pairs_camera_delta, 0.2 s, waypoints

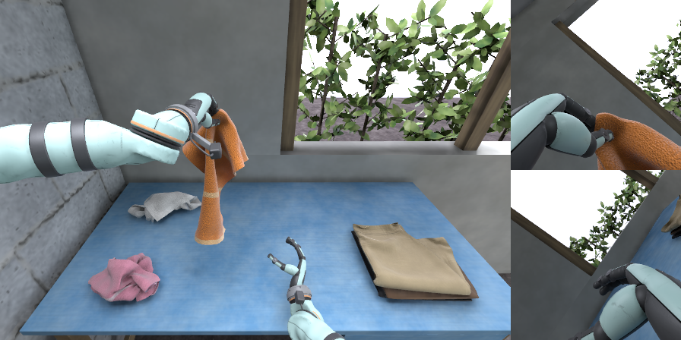R 76 234 724, -68 -59 44, 71 -38 59, 70, tips 13 -2 104, 18 81 105, 3 81 105. L -94 -111 545, 15 17 97, -14 98 -15, 0, tips 22 -37 103, 17 -49 106, 7 -44 104. Base. Head 0 32. Camera 1533, 0 -84 -54

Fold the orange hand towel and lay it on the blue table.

R: position x=+0 y=+0 z=+0 rotation rx=-0.1 ry=+0.0 rz=+0.0 thumb thumb_x=+0 thumb_y=+0 thumb_z=+0 index index_x=+0 index_y=+0 index_z=+0 middle middle_x=+0 middle_y=+0 middle_z=+0 | L: position x=-1 y=+5 z=-9 rotation rx=-0.1 ry=-0.1 rz=+0.0 thumb thumb_x=-2 thumb_y=-34 thumb_z=-24 index index_x=-2 index_y=+32 index_z=-18 middle middle_x=-3 middle_y=+11 middle_z=-7 | base forward=+10 left=+0 turn_left=+0.0 | head pan=+0.1 tilt=+0.1
